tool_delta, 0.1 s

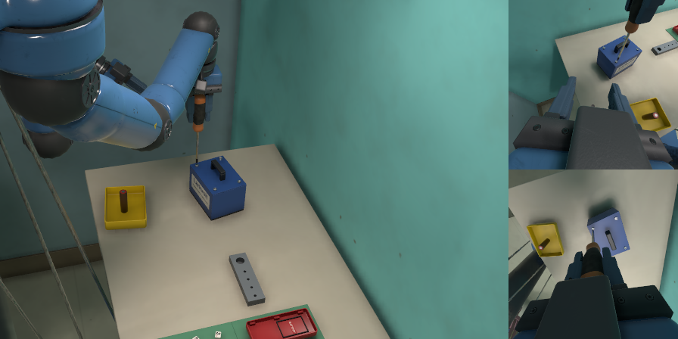R -62 827 1213, 0 100 0, 96 0 28, 30. L -204 865 1308, 82 56 -10, -19 10 -98, 55. Base. Camera 1076, 5 63 78, 100 -9 0

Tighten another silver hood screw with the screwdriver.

R500500500500500441470 B500500500
